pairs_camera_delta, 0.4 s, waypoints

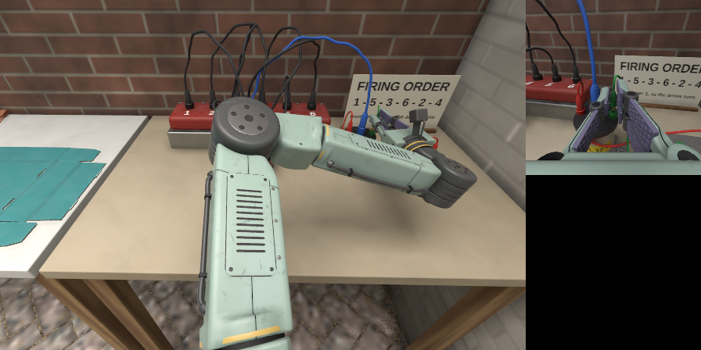R 291 -138 642, -11 -62 78, 99 -8 8, 10. Base. Camera 1308, 0 -76 -64

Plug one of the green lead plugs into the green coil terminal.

position x=+0 y=+13 z=+12 rotation rx=+0.0 ry=+0.0 rz=+0.0 grip=-10 | base forward=+0 left=+0 turn_left=+0.0
